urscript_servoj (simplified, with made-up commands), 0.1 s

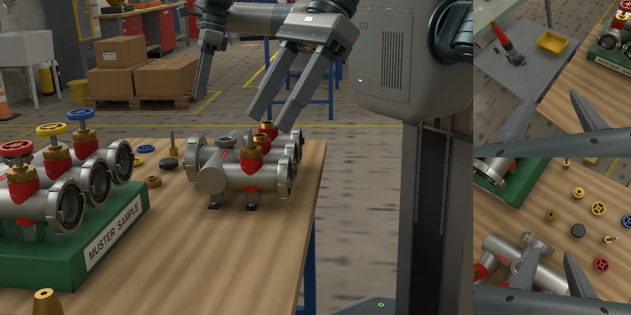R joints 93 68 -72 141 -91 97 89, 457 -320 228, 31 0 -95, -29 -95 -9, 45. L joints 122 58 -103 132 75 -80 -103, 584 277 312, 61 1 -79, 2 -100 0, 70. Torso joints 683. Base. Camera 950 925 513, -40 -85 -33, -89 45 -6
right: servoj([1.6202, 1.1929, -1.2642, 2.4638, -1.5902, 1.6862, 1.5608])
right: rq_move(164)
left: servoj([2.1333, 1.0088, -1.8005, 2.3052, 1.3127, -1.3882, -1.7922])
left: rq_move(116)
set_torso([0.683])
set_base([0.000, 0.000, 0.0000])

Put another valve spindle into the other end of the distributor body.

right: servoj([1.5351, 1.4193, -1.2591, 2.4719, -1.7359, 1.5451, 1.2583])
left: servoj([2.1329, 1.0079, -1.8012, 2.3046, 1.3118, -1.3889, -1.7916])
set_base([0.000, 0.000, -0.0001])
